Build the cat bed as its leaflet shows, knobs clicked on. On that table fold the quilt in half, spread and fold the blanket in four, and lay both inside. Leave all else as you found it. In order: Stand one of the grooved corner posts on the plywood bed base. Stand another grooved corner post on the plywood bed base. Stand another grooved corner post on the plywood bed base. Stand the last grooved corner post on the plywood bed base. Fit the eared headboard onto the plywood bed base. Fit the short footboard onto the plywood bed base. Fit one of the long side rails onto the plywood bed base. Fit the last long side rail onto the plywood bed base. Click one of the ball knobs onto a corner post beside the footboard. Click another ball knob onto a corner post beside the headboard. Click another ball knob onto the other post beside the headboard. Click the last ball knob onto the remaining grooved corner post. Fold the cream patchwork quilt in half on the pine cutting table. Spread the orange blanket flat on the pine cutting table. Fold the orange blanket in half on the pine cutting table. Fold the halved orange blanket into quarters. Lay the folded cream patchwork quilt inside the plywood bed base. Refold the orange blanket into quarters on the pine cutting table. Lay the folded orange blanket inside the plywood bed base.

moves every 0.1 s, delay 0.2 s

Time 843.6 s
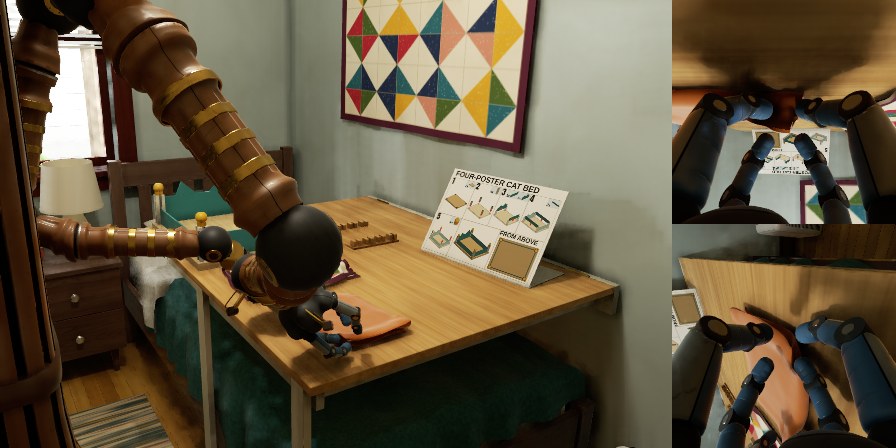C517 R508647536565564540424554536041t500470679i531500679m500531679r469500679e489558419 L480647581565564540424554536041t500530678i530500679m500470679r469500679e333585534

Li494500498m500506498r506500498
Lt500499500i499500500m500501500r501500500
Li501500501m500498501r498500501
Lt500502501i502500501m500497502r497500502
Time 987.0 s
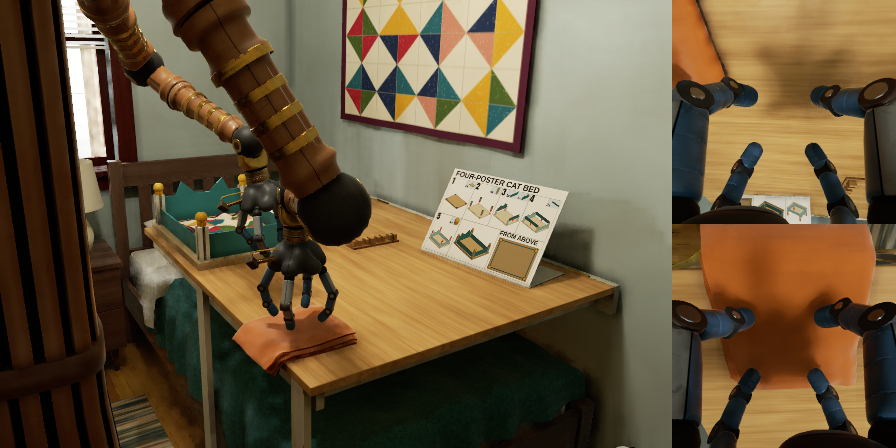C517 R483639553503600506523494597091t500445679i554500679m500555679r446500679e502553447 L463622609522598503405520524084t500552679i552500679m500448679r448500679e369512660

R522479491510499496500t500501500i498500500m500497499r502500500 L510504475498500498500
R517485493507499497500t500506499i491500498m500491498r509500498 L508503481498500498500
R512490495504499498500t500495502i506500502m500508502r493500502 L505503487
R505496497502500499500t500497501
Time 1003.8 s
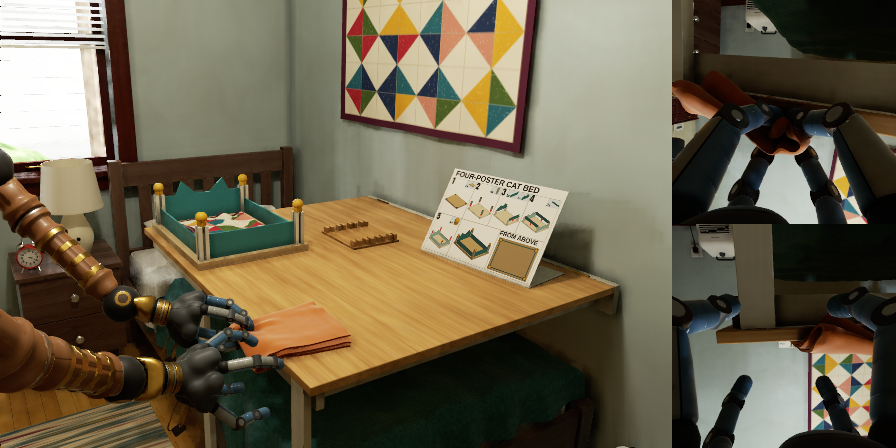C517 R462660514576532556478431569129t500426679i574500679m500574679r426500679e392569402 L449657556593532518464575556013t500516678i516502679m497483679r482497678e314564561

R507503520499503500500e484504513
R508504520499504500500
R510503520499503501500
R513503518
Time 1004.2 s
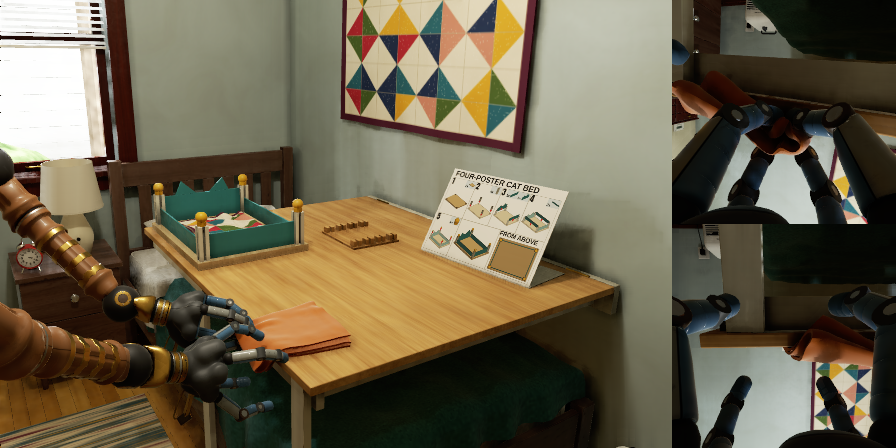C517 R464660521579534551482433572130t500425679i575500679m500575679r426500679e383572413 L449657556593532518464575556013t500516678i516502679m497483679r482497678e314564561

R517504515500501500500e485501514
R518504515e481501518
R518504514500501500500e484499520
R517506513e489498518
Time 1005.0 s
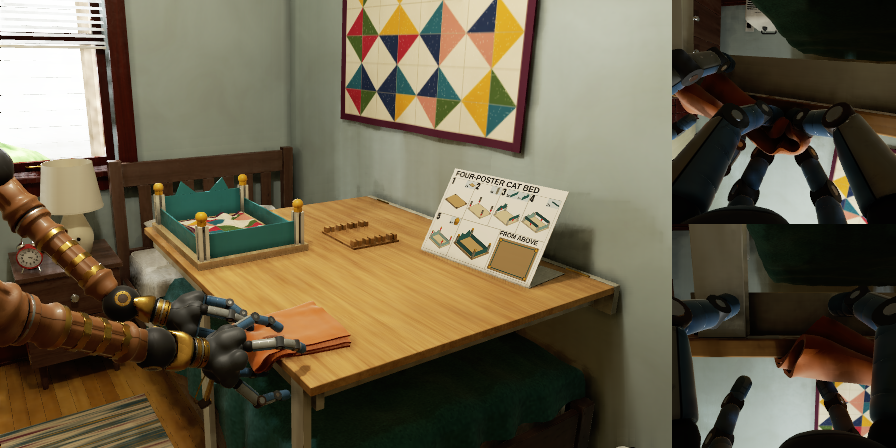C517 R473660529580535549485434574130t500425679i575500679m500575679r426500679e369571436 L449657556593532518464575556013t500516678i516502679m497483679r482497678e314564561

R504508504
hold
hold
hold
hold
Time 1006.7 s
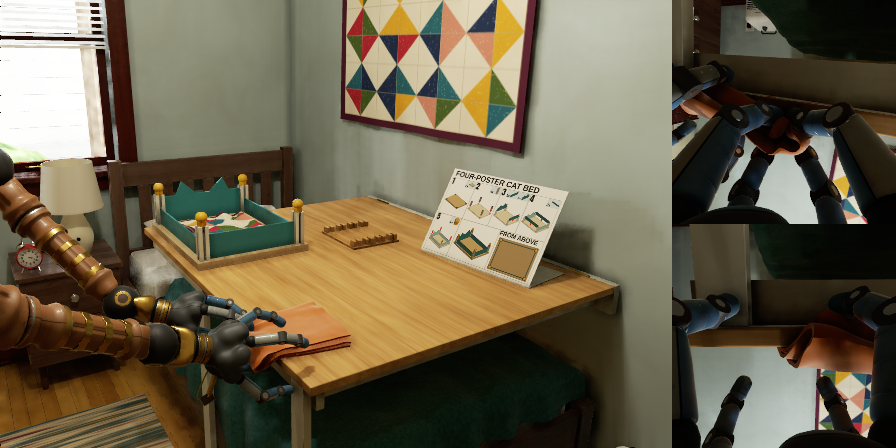C517 R474656528580535550484434573130t500425679i575500679m500575679r426500679e371572427 L449657556593531518464575556013t500516678i516502679m497483679r483497678e314564561

R496498508501498499500
R489499510
R495496504e526497473
R502496500e525496474
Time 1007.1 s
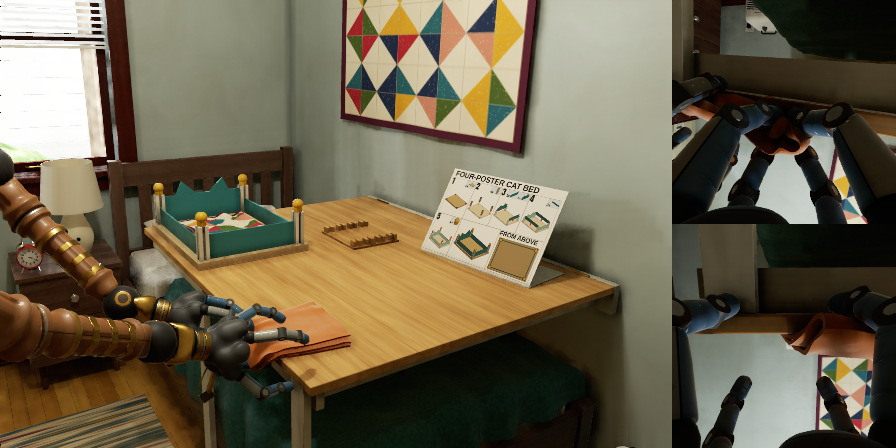C517 R472652527580533550483433572130t500425679i575500679m500575679r426500679e381572417 L449657556593532518464575556013t500516678i516502679m497483679r483497678e314564561

R503495501e519497478
R504496501e514497481
R503498501e512497483
R503499502e510498485
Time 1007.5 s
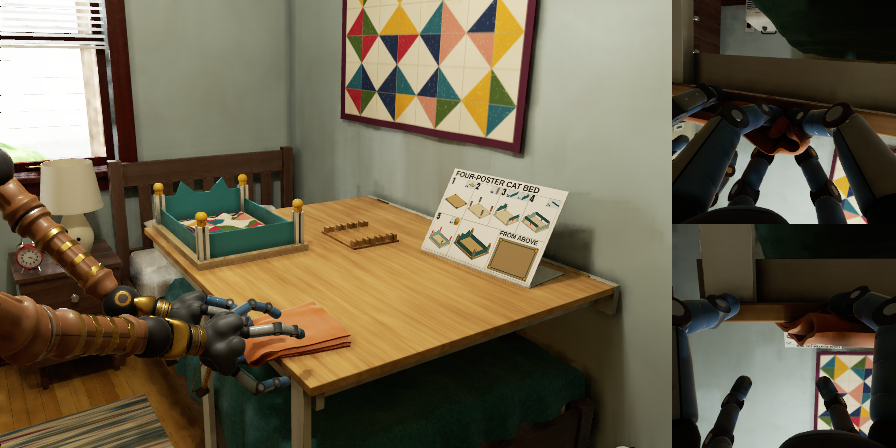C517 R472650526580534550483433572130t500425679i575500679m500575679r426500679e386571411 L449657556593532518464575556013t500516678i516502679m497483679r483497678e314564561

R504500503e508499488
Re507499489
hold
hold
hold
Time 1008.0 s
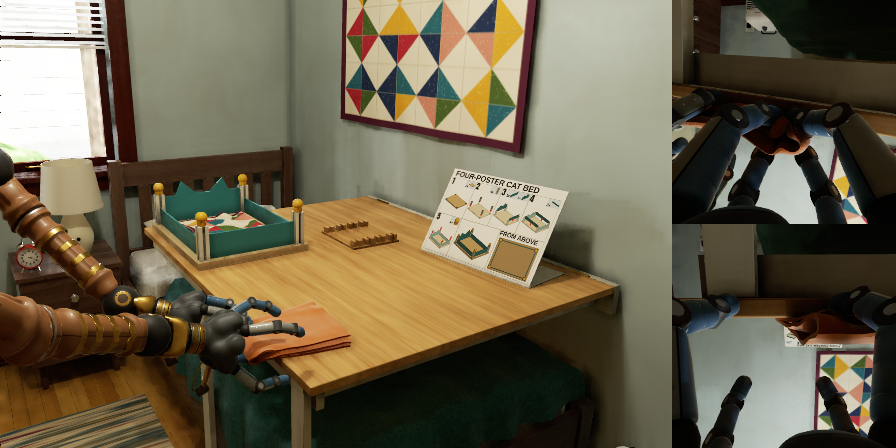C517 R472649525580533550482433572130t500425679i575500679m500575679r426500679e387571410 L449657556593532518464575556013t500516678i516502679m497483679r483497678e314564561

R503503504t500502500i499500500m500498500r501500500
R502504504500499500500t500505500i495500500m500495500r505500500
R501504505501498500500t500505500
Rt500505500i495500500m500495500r505500500
R502504504501499500500t500505500i495500500m500495500r505500500
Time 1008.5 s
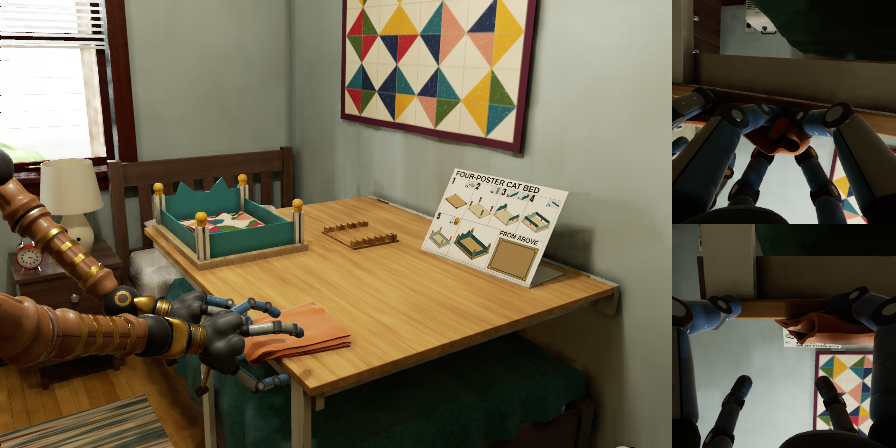C517 R471649526579533551482433572124t500428679i573500679m500572679r428500679e387571410 L449657556593532518464575556013t500516678i516502679m497483679r483497678e314564561

R502504504501498501500t500505500i495500500m500495500r505500500
R502504505t500505500i495500500m500495500r505500500
R502504505500498500500t500505500i495500500m500495500r505500500
R502504505500498500500t500505500i495500500m500495500r505500500
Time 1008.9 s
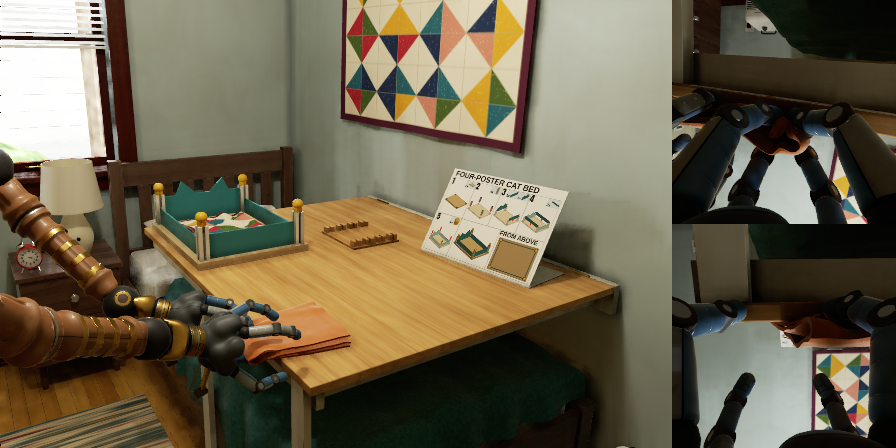C517 R470650526578533553481432571113t500434679i567500679m500566679r434500679e388571410 L449657556593532518464575556013t500516678i516502679m497483679r483497678e314564561

R502504504500498500500t500505500i495500500m500495500r505500500
R501504504501498500500t500505500i495500500m500495500r505500500
R502505504t500505500i495500500m500495500r506500500
R502505505501498500500t500505500i494500500m500495500r506500500
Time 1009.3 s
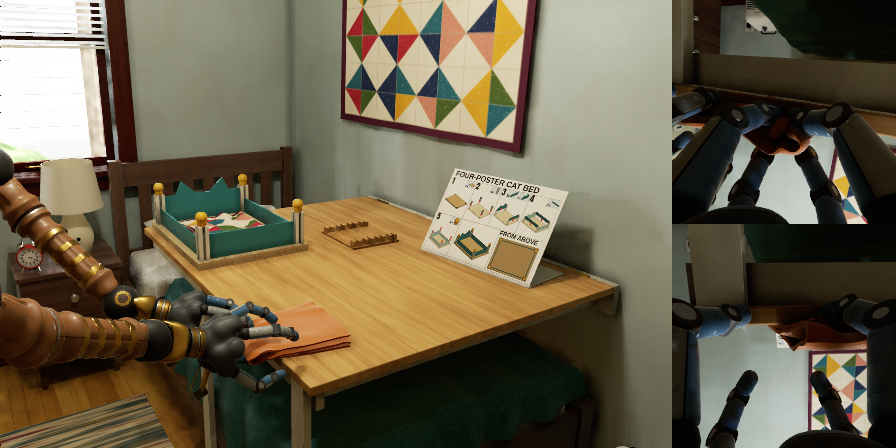C517 R469651527576533556479432570099t500441679i561500679m500560679r440500679e389571409 L449657556593532518464575556013t500516678i516502679m497483679r483497678e314564561

R501504505t500505500i494500500m500495500r506500500
R502504504500498501500t500505500i494500500m500495500r506500500
R502504505t500505500i494500500m500495500r506500500
R502504504501499500500t500505500i494500500m500495500r506500500
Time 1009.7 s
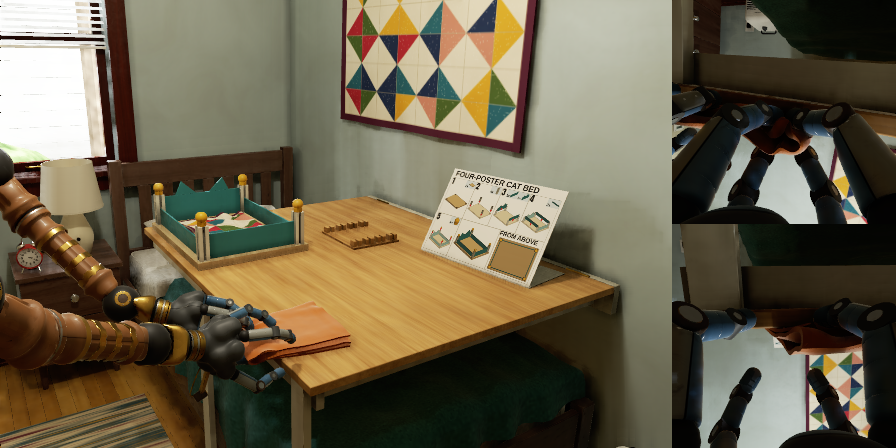C517 R469652528575533558478431569089t500447679i555500679m500555679r446500679e390571410 L449657556593532518464575556013t500516678i516502679m497483679r483497678e314564561

R501504504501498500500t500505500i494500500m500495500r506500500
R502504504t500505500i494500500m500495500r506500500
R503505504501498500500t500505500i494500500m500495500r506500500
R502505505501498500500t500505500i494500499m500495500r506500499
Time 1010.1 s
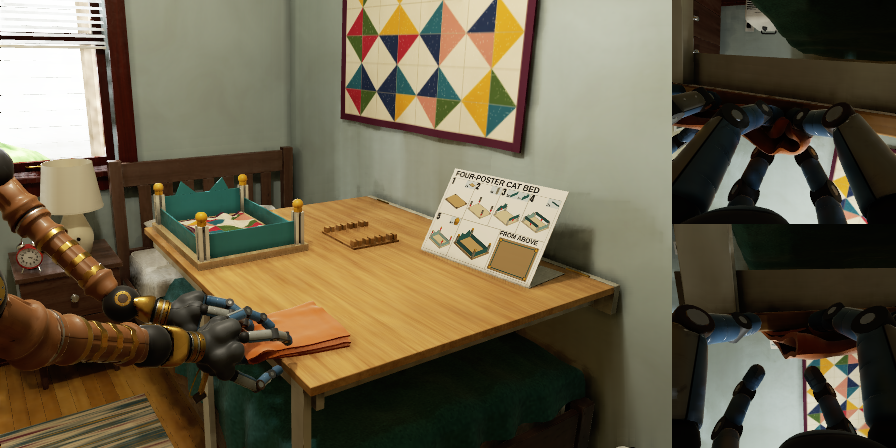C517 R468653529573534560477430568076t500453679i549500679m500549679r453500679e391570409 L449657556593532518464575556013t500516678i516502679m497483679r483497678e314564561

R502504504500498500500t500505500i494500499m500495500r506500499
R501504504500498501500t500505500i494500500m500495500r506500500
R502505504t500505500i495500500m500495500
R502505505501498500500t500505500i495500500m500495500r504500500
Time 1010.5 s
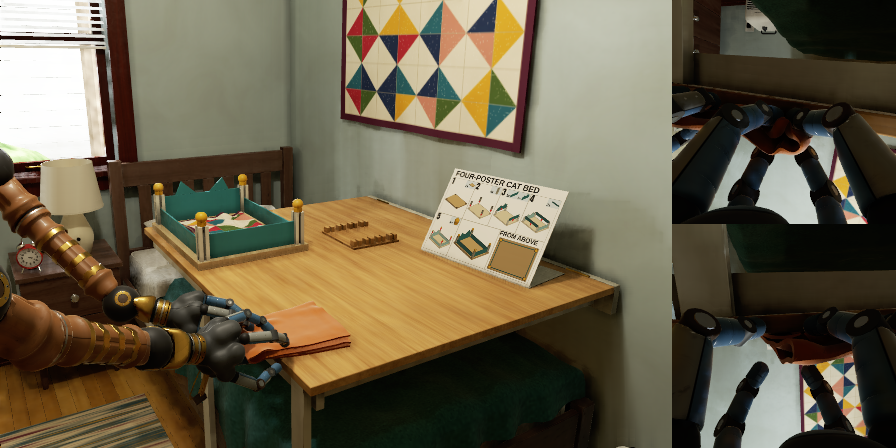C517 R467654529571534562475430567062t500461679i541500679m500542679r461500679e393570409 L449657556593532518464575556013t500516678i516502678m497483679r483497678e314564561

R501505505t500505500i494500500m500495500r505500500
R501505504501498500500t500505500i495500500m500495500r505500500
R502504504t500505500i494500500m500495500r505500500
R502504504500498500500t500505500i494500500m500495500r505500500
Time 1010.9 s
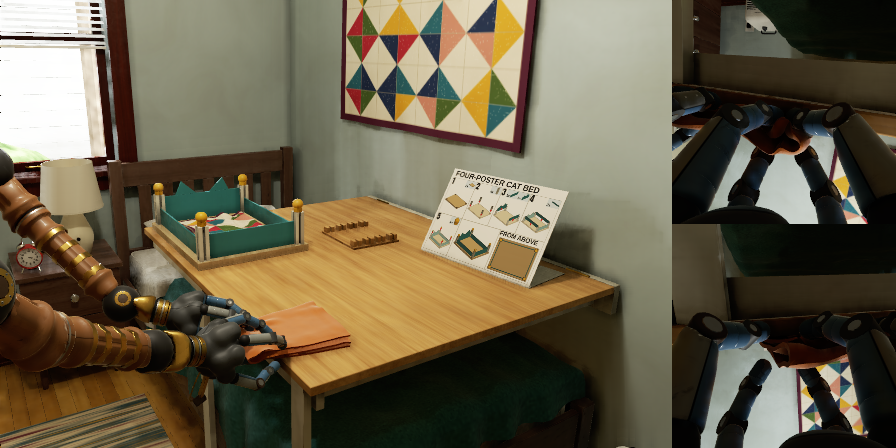C517 R466655530569533564474429565050t500467679i535500679m500537679r467500679e394570409 L449657556593532518464575556013t500516678i516502678m497484679r483497678e314564561

R501505504t500505500i494500500m500495500r505500500
R502505504501498501500t500505500i494500500m500495500r505500500
R501505505501498501500t500505500i494500500m500495500r506500500
R502505504500498500500t500505500i493500499m500495500r506500500
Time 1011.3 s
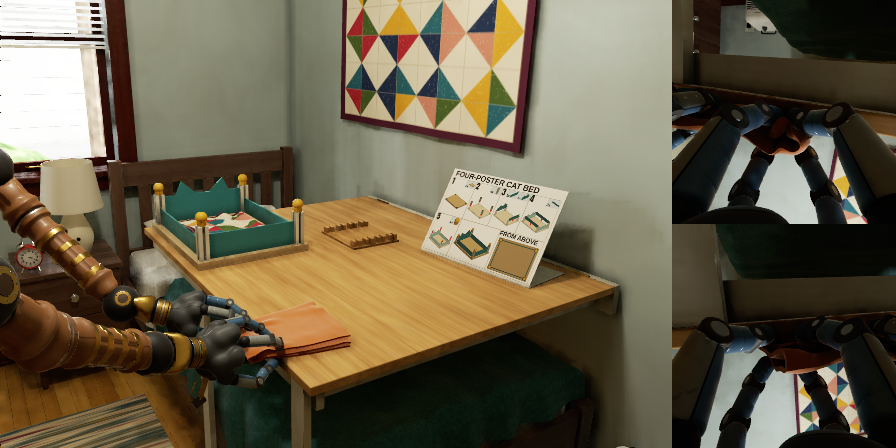C517 R465655531567533566472428564038t500473679i529500680m500531679r472500679e396569409 L449657556593532518464575556013t500516678i516502678m497483679r483497678e314564561

R501505504500498500500t500505500i493500499m500495500r506500500
R501505504t500505500i493500499m500494500r506500499
R501506504501498500500t500505500i494500499m501494499r507500499
R501506504t500506500i493500499m501493499r507500499
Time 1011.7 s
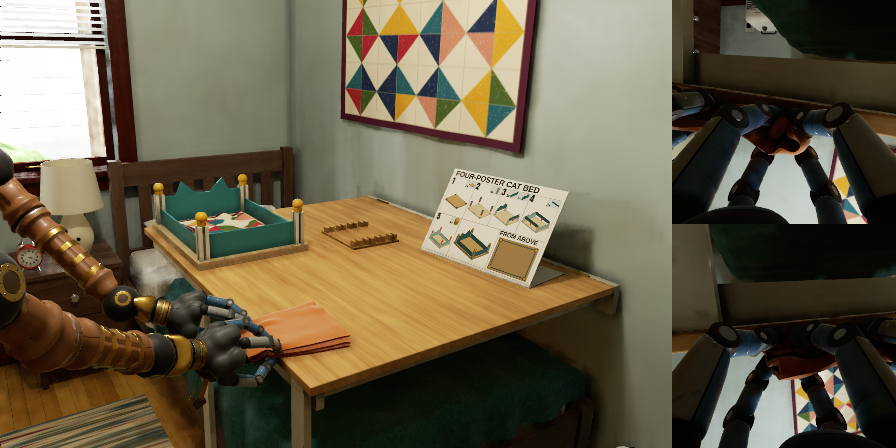C517 R465656531566533568471428563028t500479679i523500680m499527680r478500680e397569409 L449657556593532518464575556013t500516678i516502678m497484679r483497678e314564561

R502505503500498501500t500506500i493501499m501493499r507500499
R501505504500498501500t500507499i492501499m501492499r503500498
R501506504t500508499i491501498m501496498r503499498
R501506504501499500500t500508499i490501498
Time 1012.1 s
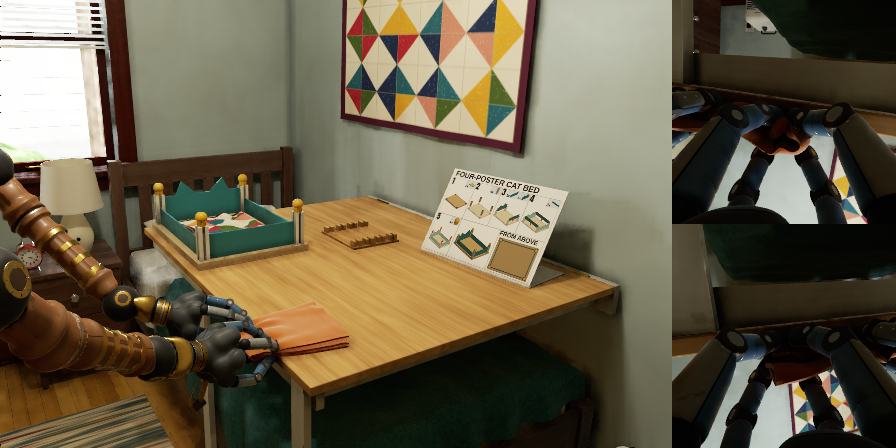C517 R464657532564533570470427562021t500484680i520499681m499524681r479501681e399568409 L449657556593532518464575556013t500516678i516502678m497484679r483497678e314564561

R502505503t500508498i495501497
Rt500512493i482501490m503480491r518498491
Rt500520486i469501480m503466481r532497481
Rt500526481i461501471m503457472r541497472
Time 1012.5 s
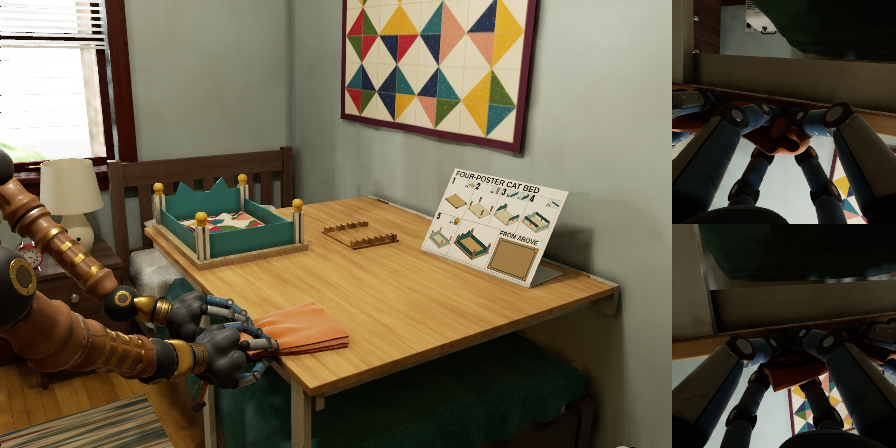C517 R464658532563532571469427561015t500490680i516499680m497524681r478503680e400568410 L449657556593532518464575556013t500516678i516502678m497483679r483497678e314564561

Ri463502473
Rr538495474
Rt500523484r537495475
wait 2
R504500502498500502500 L503501502499500502500
R504495501497500504500 L503496503498500504500
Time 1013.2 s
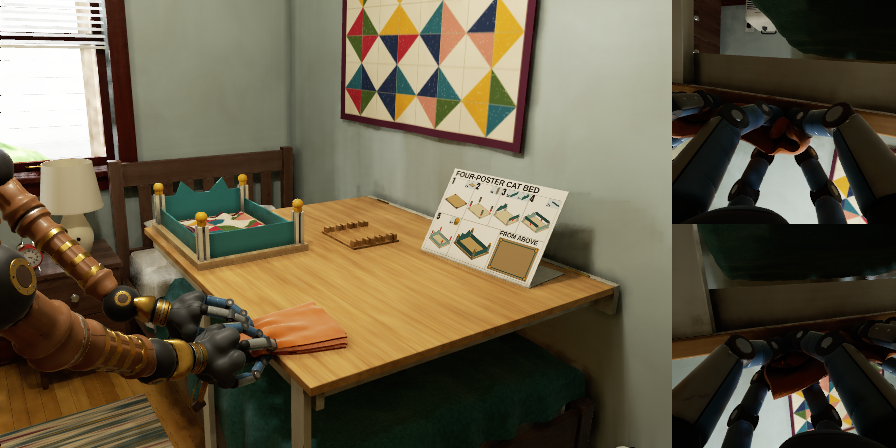C517 R464657532563532571469427561009t500492678i513498679m498521680r481505679e400568410 L449657556593532518464575556013t500516678i516502679m497483679r483497678e314564561

R504490501496500505500m502461473 L502491504497500505500e469500501
R505485501496500506500 L502486504496500506500
R507483501496500506500e503496473 L504483505496500506500
R508483501496499506500e516492475 L506483507496500506500r533503477
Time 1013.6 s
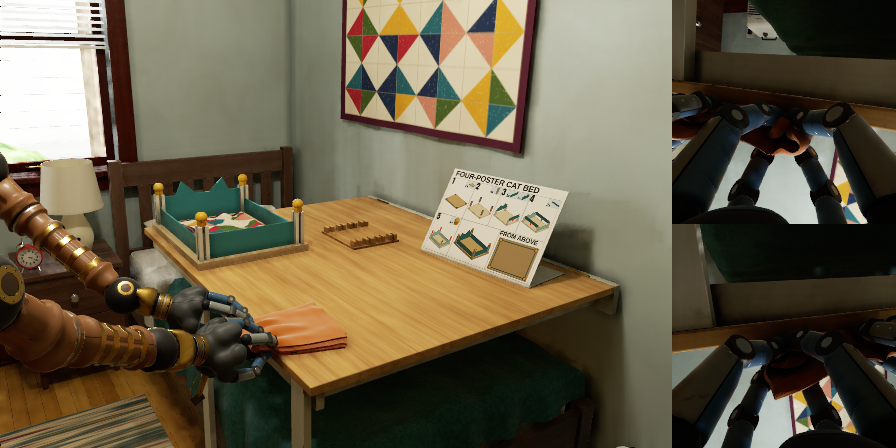C517 R464653532561539569474428564008t500492678i513498679m498520680r482505678e396569404 L449653556591538517459574553013t500516678i516502679m497484679r483497678e307564561

R509484503496499506500e533486477 L507485508496500506500
R512483504495500507500 L508484509495500507500e505472552
R513481505493500509500 L510481510495500509500e515464560
R514479506493499510500 L511479510495501510500e517462555
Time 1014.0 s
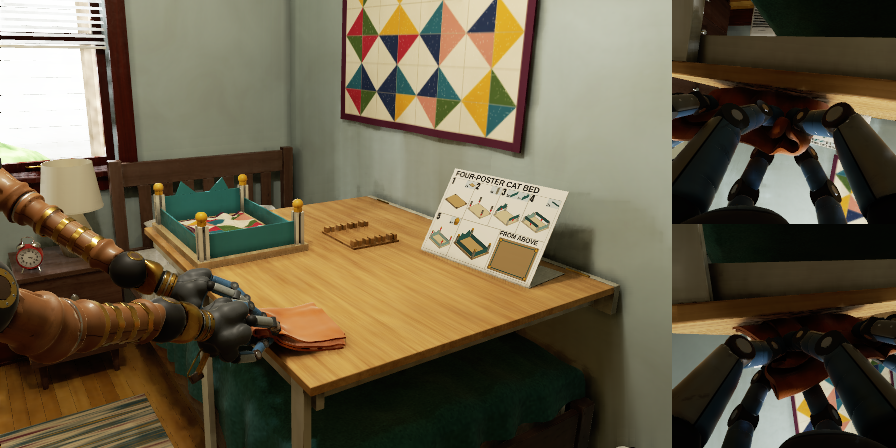C517 R465645533556548567480429567008t500492678i513497679m498520680r482505678e408564399 L451645557587547514453574548013t500516678i516503679m498484679r483497677e308558574

R514478507493499509500 L512478510494500510500e518462548
R515477507493500509500 L513478510494500510500e522459545
R516477508493500510500 L513478510494500510500e526455542
R517478509494500510500 L514478511494500510500e527453538
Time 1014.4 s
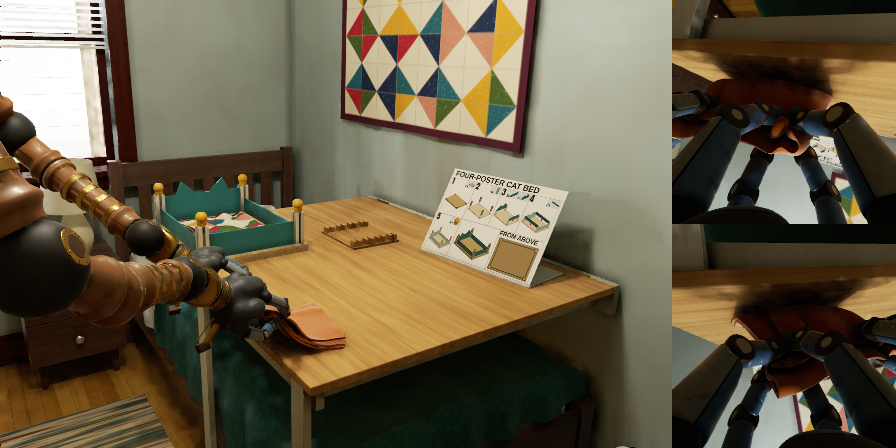C517 R470636536549561562490433574008t500492678i513497679m498519680r482505678e430553399 L455636560580559509443571542013t500517679i516503679m498484679r484497677e321542593

R517479509494499509500 L516479512495501510500e528452533
R518479509493499509500 L516479512495501510500e530451529
R518479510493500509500 L517480512494500510500e531449525
R518480510494500509500 L517480512494500510500e532447521
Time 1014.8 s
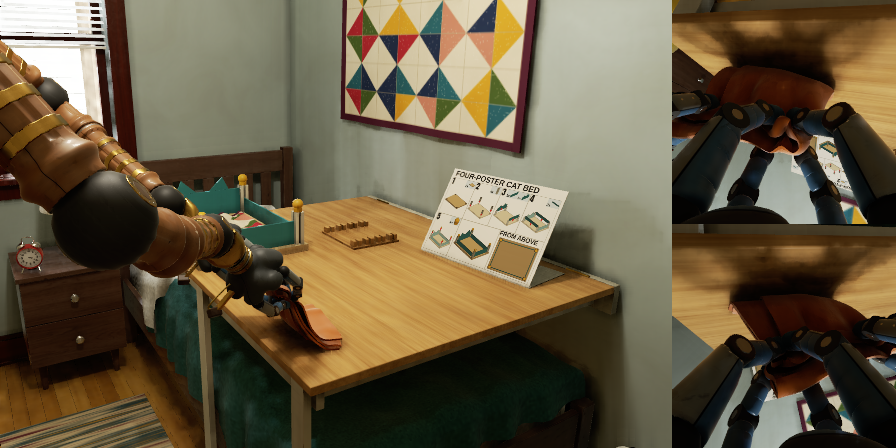C517 R476626539539572557499439579008t500492678i513497679m499519680r482505678e448539405 L461626564571570503434565537013t500517679i517504679m499484679r484497677e337523606

R519480510494500509500 L517480513495500510500e532445516
R519480510493499510500m501463474 L517481512495500511500e532442512
R519480511493499510500 L517481512494501511500e535440507
R518481510494500509500 L517482512494501510500e535440502
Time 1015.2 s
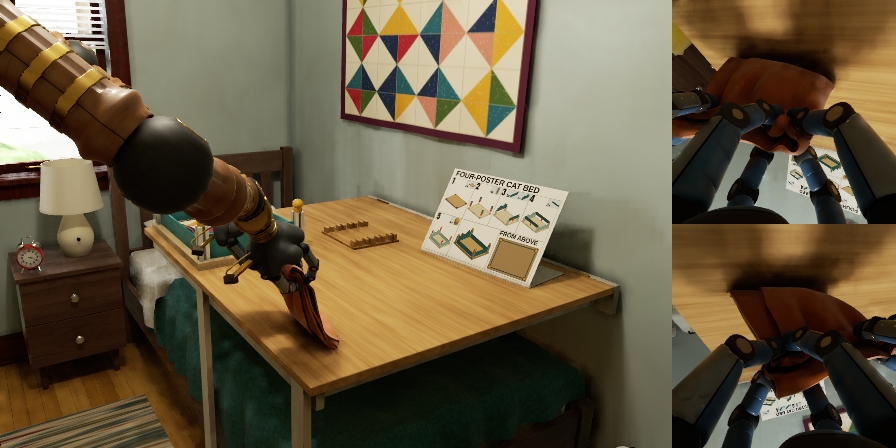C517 R482617543529581550507446584008t500492678i513496679m499519679r483505678e460525414 L468617568561579497426559532013t500517679i517504679m499485679r484497677e354501610

R517482509494500508500 L515484512495500509500e536441496
R516484509494500507500 L514486511496500509500e530448493
R515486508495500507500 L515487512497500508500m500535475e521462493
R513488507496500506500 L515487512497500507500e512474496
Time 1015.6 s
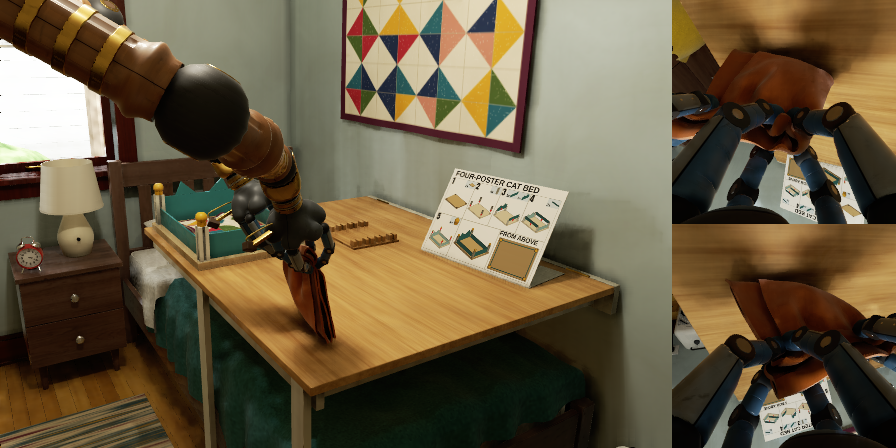C517 R488610547519588544512453588008t500491678i513496679m499519679r483505678e466516420 L473610571552585491419552528013t500517679i517504679m500485678r485497677e368483608

R513488507496500506500 L514487511497500506500e506482499
R515486509495500507500 L514486511496500508500e497491503
R518483511494500508500 L516484512494500509500e495500504
R518483511494500508500 L516485512494500509500
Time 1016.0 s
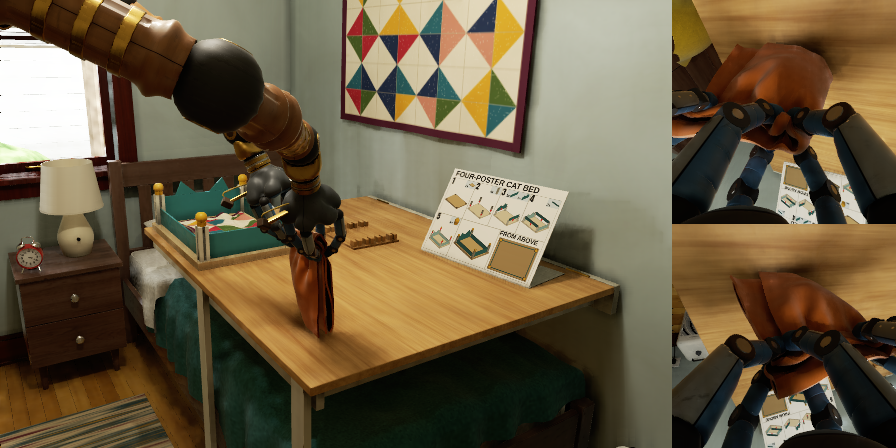C517 R493603550510592538517460590008t500491678i513496679m499519679r483505678e469508430 L479602575543589487414545525012t500517679i517505679m500485678r485497676e375475604

R516485510495500507500 L515486511495501508500
R514489507496500506500 L513489508497501506500
R511492505497500504500 L510493506498500504500r530503479
R507496503498500502500 L506497503
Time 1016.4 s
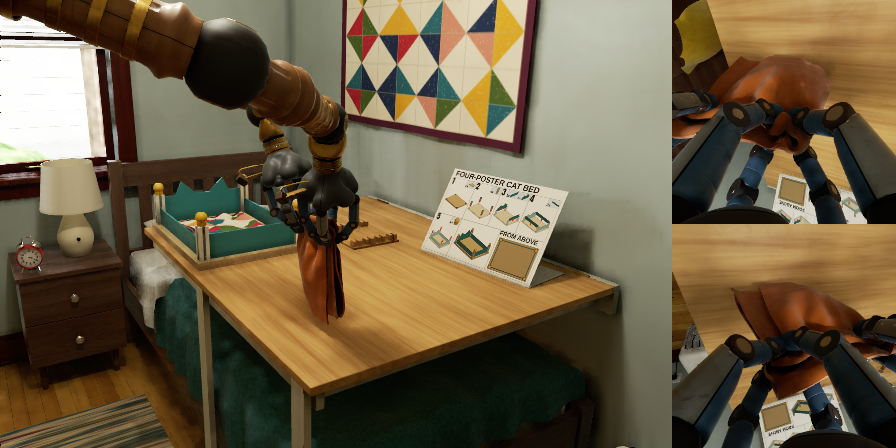C517 R499596554499595532521469593008t500491679i513496679m500519679r483505678e469503440 L484595579532592479409536522012t500517679i517505679m500485678r485497676e377480602

hold
L502501502
hold
hold
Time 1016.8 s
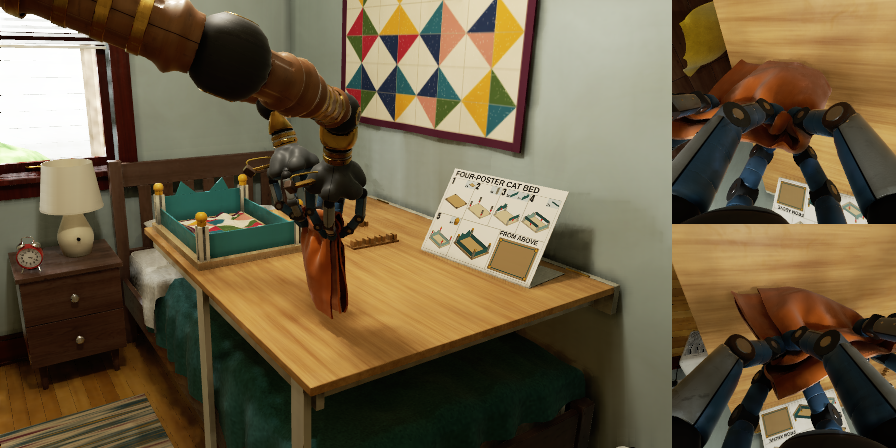C517 R500594555497595530522471593008t500491679i513496679m500518679r483505678e469502442 L485594579530593478409534521012t500517679i517505679m500485678r485497676e377480602

hold
hold
hold
hold
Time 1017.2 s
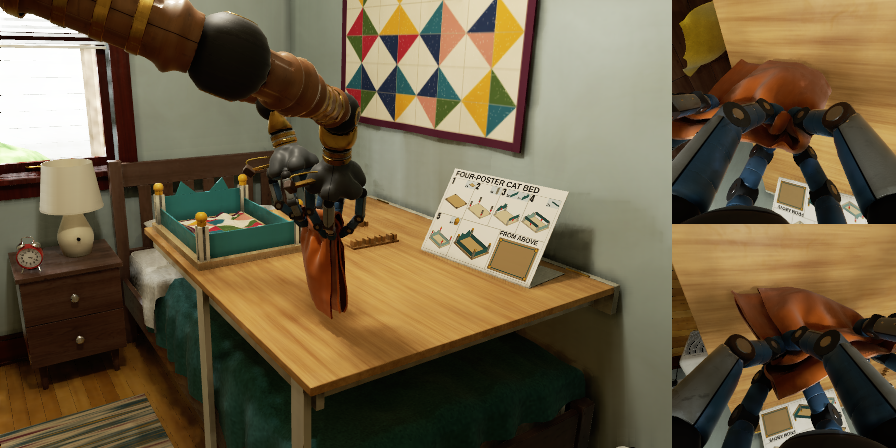C517 R500594555497595530522471593008t500491679i513496679m500518679r483505678e469502442 L485594579530593478409534521012t500517679i517505679m500485678r485497676e377480602

hold
hold
hold
hold
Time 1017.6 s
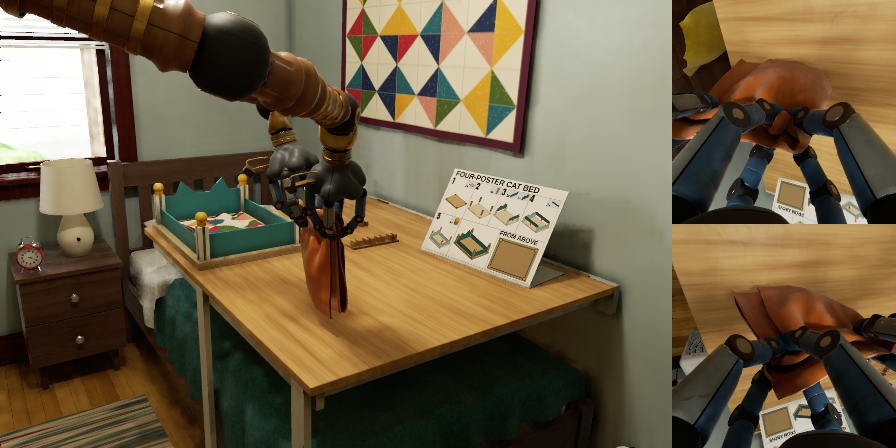C517 R500594555497595530522471593008t500491679i513496679m500518679r483505678e469502442 L485594579530593478409534521012t500517679i517505679m501485678r485497676e377480602

hold
hold
hold
hold
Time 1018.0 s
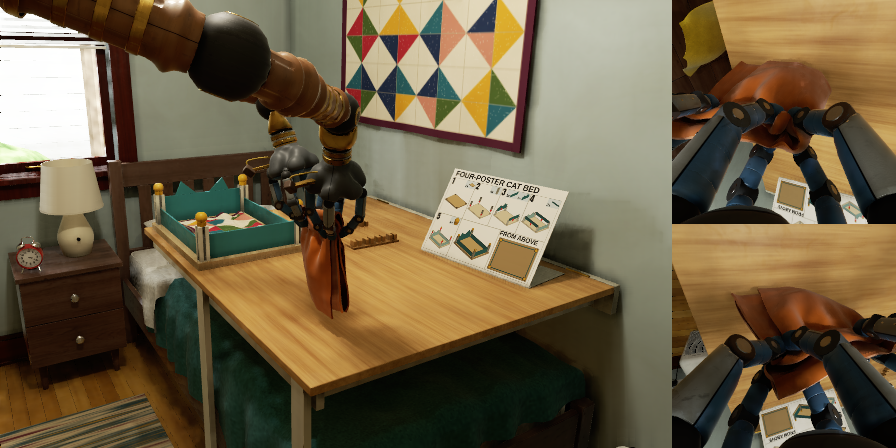C517 R500594555497595530522471593008t500491679i513496679m500518679r483505678e469502442 L485594579530593478409534521012t500517679i517505679m501485678r485497676e377480602

hold
R502502500
L502502502
R502502500 L501502501 B501500500
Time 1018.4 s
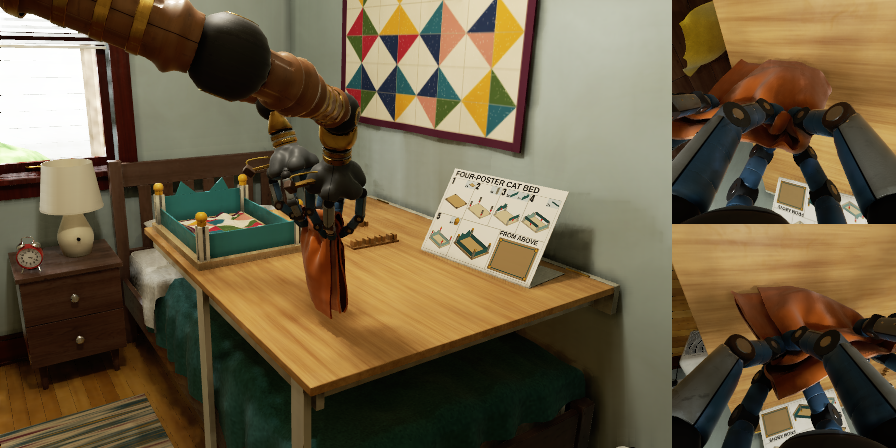C517 R500594555497595530522471593008t500491679i513496679m500518679r483505678e469502442 L485594579530593478409534521012t500517679i517505679m501485678r485497676e377480602

R501501499 L500502501 B502500500
R501501499 L500502501 B503500500
R501502499 L500502500 B503500500
R500502498 L499502500 B504500500
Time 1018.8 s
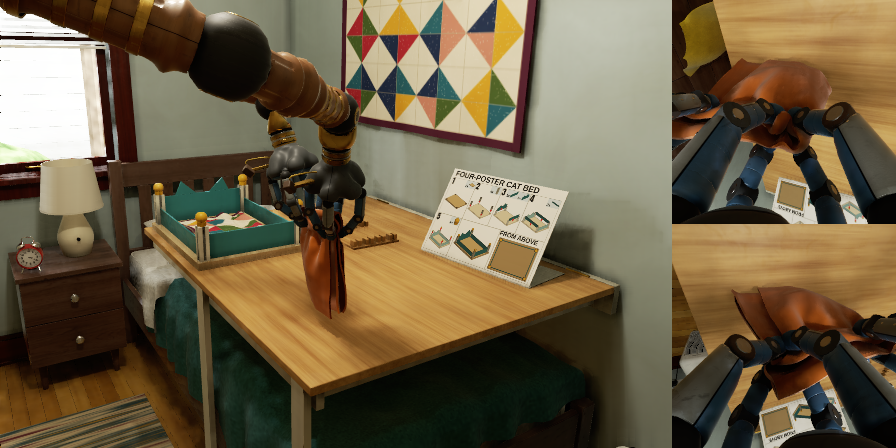C517 R500594554497595530522471593008t500491679i513496679m500518679r483505678e470502441 L485594579530593478409534521012t500517679i517505679m501485678r485497676e377480603

R498502498 L497502499 B505500500
R498501498 L497502499 B506500500
R497502497 L496502499 B506500500
R497502497 L496502498 B507500500
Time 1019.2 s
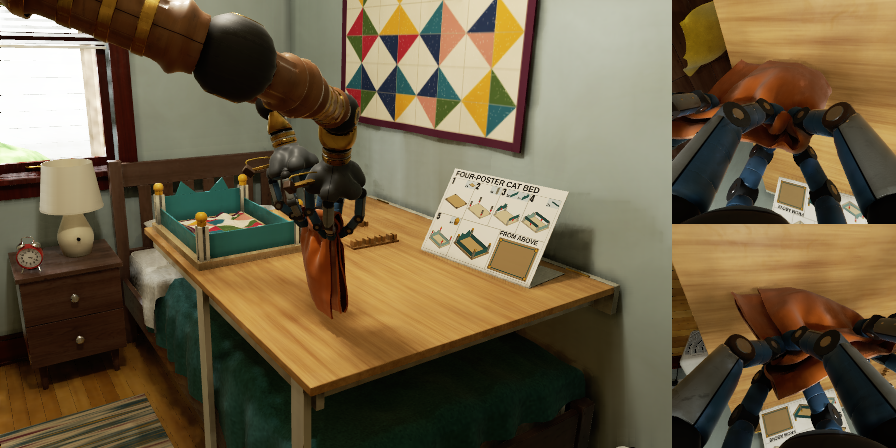C517 R500594554497595530522471593008t500491679i513496679m500518679r483505678e472503440 L485594579530593478409535521012t500517679i517505679m501485678r485497676e378479605

R496502496 L496501498e494481508 B508500500
R496501496 L495501498e495481508 B509500500
R495502495 L494502497e492482509 B509500500
R494502495 L493503496e492484509 B510500500
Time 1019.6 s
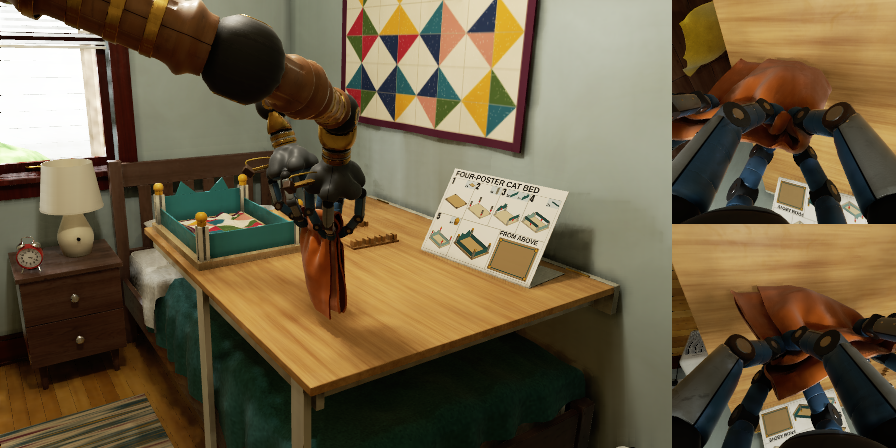C517 R500594554497595530522471593008t500491679i513496679m500518679r483505678e475503439 L485593579530593478409535521012t500517679i517505679m501485678r485497676e380476608

R494501495e506494483 L493502497e493482508 B510500500
R494501495 L493501496 B511500500
R493501494 L492501496 B512500500
R492502493 L491502495 B512500500
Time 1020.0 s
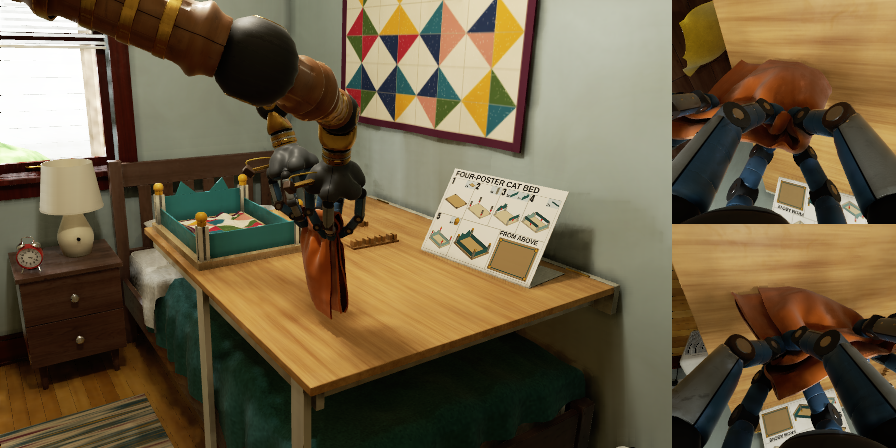C517 R500594555497595530522471593008t500491679i513496679m500518679r483505678e479503438 L485594579530593478409535521012t500517679i517505679m501485678r485497676e382474611

R492502494 L491503495 B512500500
R491502493 L491502495 B513500500
R491501493 L490501495 B514500500
R491502493 L490502494e496479505 B514500500
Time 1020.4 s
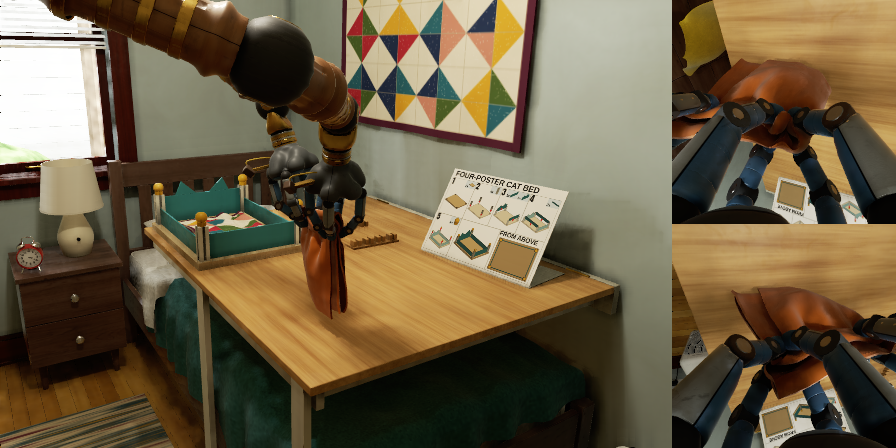C517 R500594555497595530522471593008t500491679i513496679m500518679r483505678e485504436 L485594579530593478409535521012t500517679i517505679m501485678r485497676e385471617

R491502493e504495482 L489502494e496477504 B514500500
R490502492e504494482 L489501494e495478504 B515500500
R490501492 L489501494e496478504 B516500500
R489501492 L489502493e497478503 B516500500
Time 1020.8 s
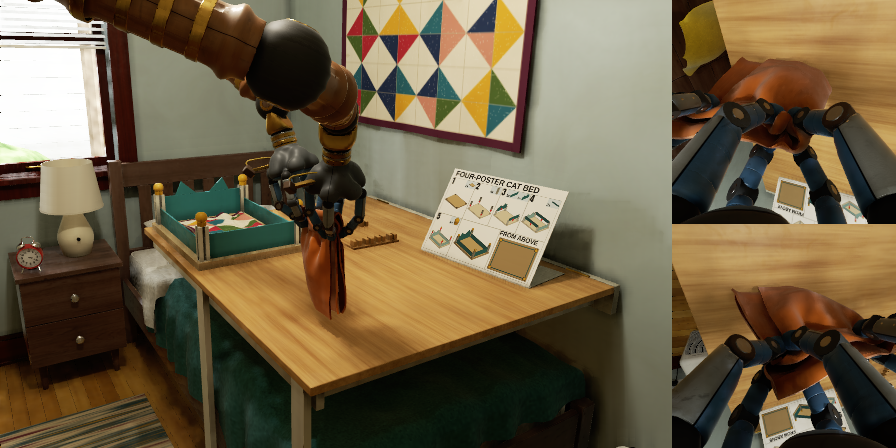C517 R500594555497595530522471593008t500491679i513496679m500518679r483505678e491504436 L485594579530593478409535521012t500517679i517505679m501485678r485497676e390467621

R489502492 L488502493e497479503 B515500500
R489502491e502498487 L488502493e497478502 B516500500
R488501491 L487502493e499479501 B517500500
R488501491 L488502493e498476501 B517500500
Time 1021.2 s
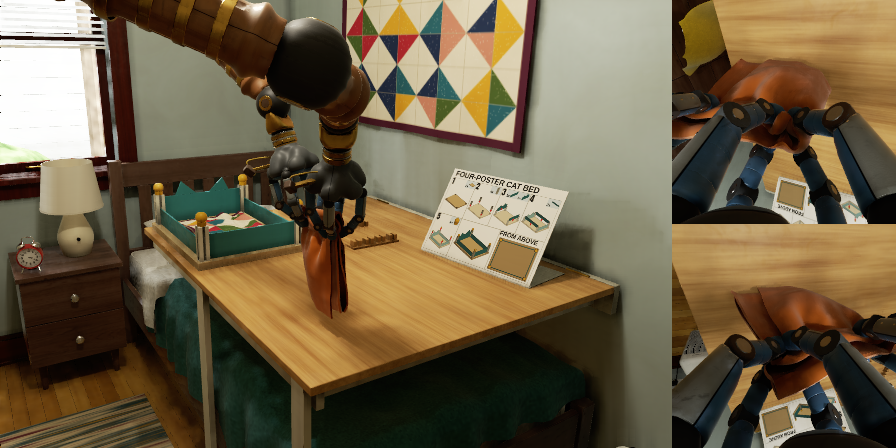C517 R501594555497595530522471593008t500491679i513496679m500518679r483505678e497504435 L486594579530593478409535521012t500517679i517505679m501485678r485497676e395463626

R489502491 L488502493e499476500 B516500501
R489501491 L488501493e499478500 B517500501
R488501491 L487501493e497479501 B517500500
R488501492 L488501494e500479499 B517500499
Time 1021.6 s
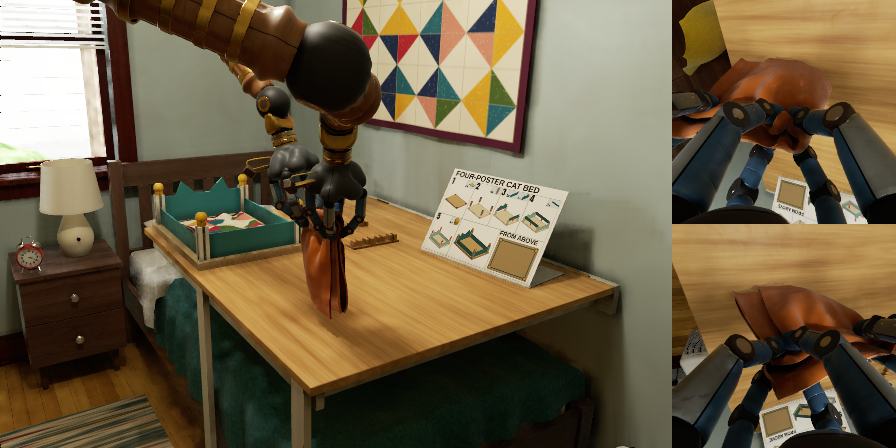C517 R500594555497595530522471593008t500491679i513496679m500518679r483505678e503505434 L485594579530593478409535521012t500517679i517505679m501485678r485497676e401458629

R487502491 L487503493 B517500500
R488501491 L487502493 B517500500
R489502491 L487502493e495485502 B517500500
R488501492 L487501493e495487502 B517500500
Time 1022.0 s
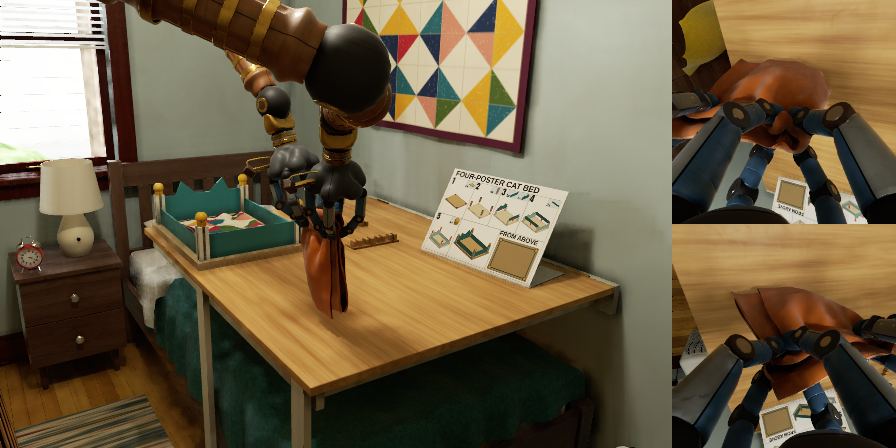C517 R500594555497595530522471593008t500491679i513496679m500518679r483505678e509506434 L486594579530593478409535521012t500517679i517505679m501485678r485497676e408454633

R488501491 L487501493e491491505 B517500500
R488502491 L487502493e490495506 B517500500
R488502492 L487502493e487498508 B517500500
R489501492 L487502494e484501510 B516500501
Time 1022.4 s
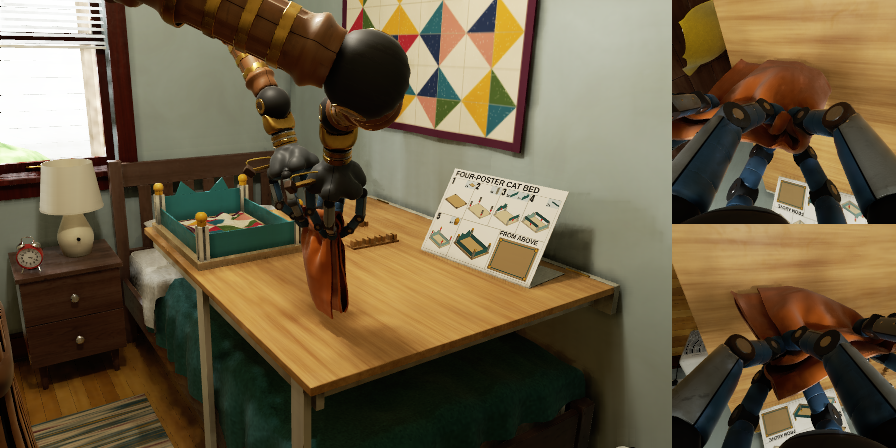C517 R501594555497595530522471593008t500491679i513496679m500518679r483505678e515507434 L486594579530593478409535521012t500517679i517505679m501485678r485497676e414452637

R488501492 L487502493e484503510 B516500501
R488501492 L487501494e482503511 B516501500
R489502492 L488501494e483505510 B516501500
R487502492 L486502493e483505510 B518500499
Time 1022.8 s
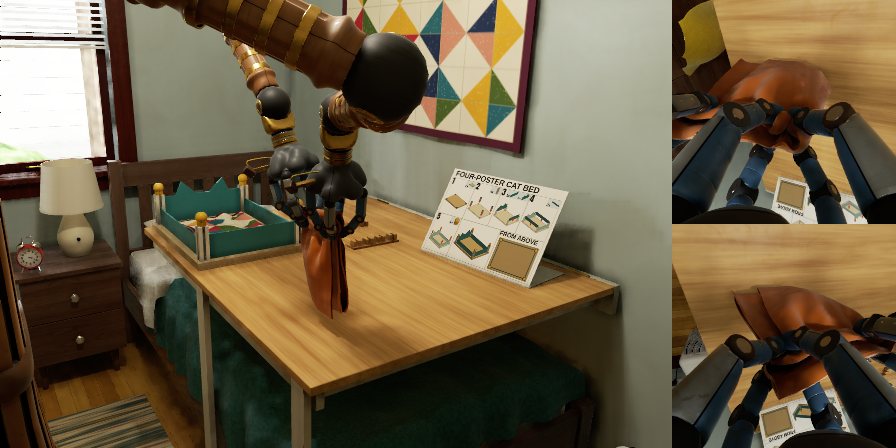C517 R501594555497595530522471593008t500491679i513496679m500518679r483505678e519507435 L486594579530593478409535521012t500517679i517505679m501485678r485497676e416453642

R486500491 L485501493e484506509 B520499500
R485500490 L484501492500501501500e484506509 B519500500
R484499489 L483499490e489503506 B516500500
R483498488 L481498489500500500500 B512500500
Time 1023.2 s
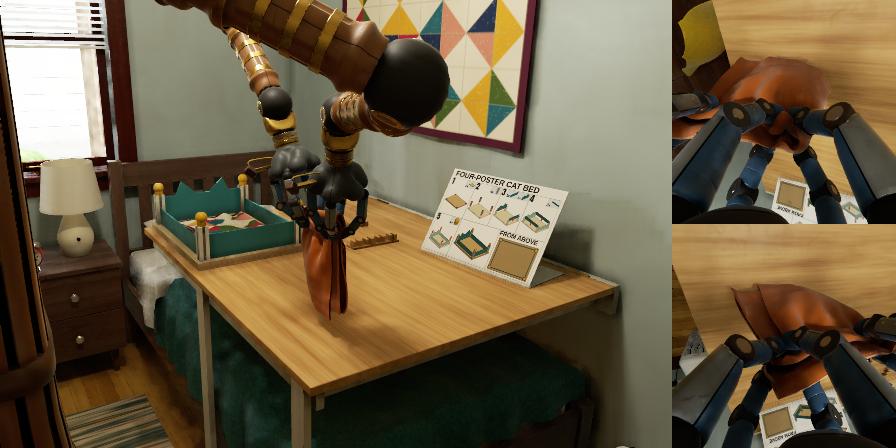C517 R503595556496595530522471593008t500491679i513496679m500518679r483505678e525509434 L488594580529593478408534521012t500517679i517505679m501485678r485497676e416457651

R482496487 L480496488 B510500501
R485498489 L483499489 B509500500
R490500492 L487501493 B510500500
R492502494 L491502495 B510500500
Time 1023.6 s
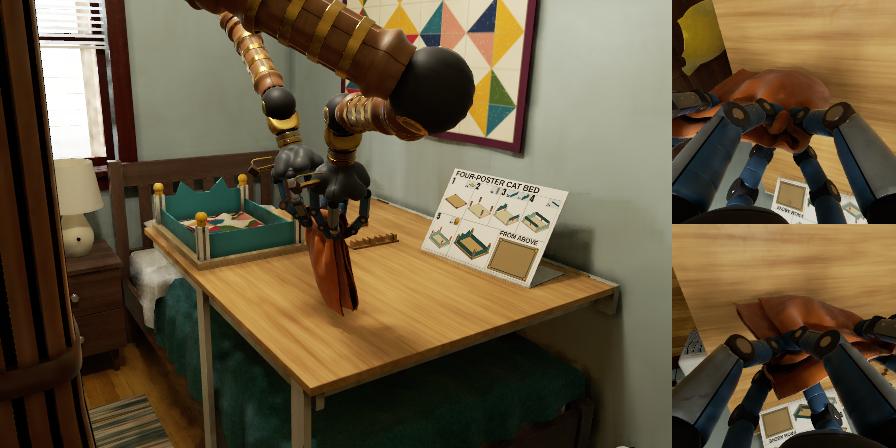C517 R501594556497595530522471593008t500491679i513496679m500518679r483505678e529511434 L487593580529593478408534521012t500517679i517505679m501485678r485497676e416461657

R493502494 L492502496 B511500500
R493501494 L491502495 B511500500
R491500493 L490501494 B510500500
R491500493 L489500494e500497500 B509500500
